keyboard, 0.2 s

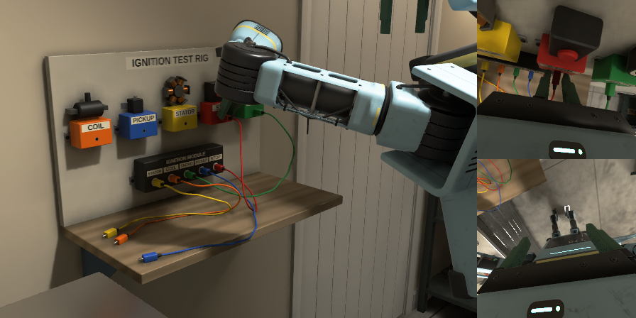R 365 30 1207, 0 100 0, 81 0 58, 110. L -30 243 1333, -38 83 40, 71 -1 70, 22. Camera 1383, 0 26 96, 100 0 0

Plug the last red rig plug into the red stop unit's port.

L> a4 r19 s24 q5
